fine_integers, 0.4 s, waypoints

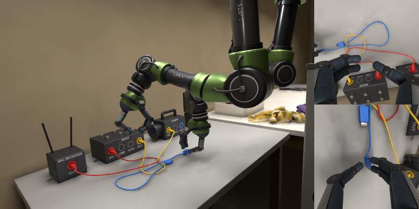R 349 109 37, 50 3 -87, 87 5 50, 15, tips 0 -16 145, 12 16 146, -12 16 146. L 401 332 151, 0 0 -100, 34 94 0, 24, tips 0 21 130, 12 -20 130, -12 -20 131. Base. Camera -209 768 385, 73 -66 -18, -68 -73 -7
34879,10920,3707,18744,19903,5254,1493,0,-1606,14462,1151,1588,14599,-1152,1607,14599,40077,33152,15144,-5409,-30941,26,2401,0,2119,12975,1151,-2002,13043,-1152,-1982,13107,0,0,0

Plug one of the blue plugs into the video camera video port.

36524,11075,2233,18934,20106,5044,1626,0,-1717,14553,1151,1576,14641,-1152,1675,14641,40086,33150,15140,-5409,-30944,19,2417,0,2125,12969,1152,-1926,13032,-1151,-1993,13100,12,-1,-2
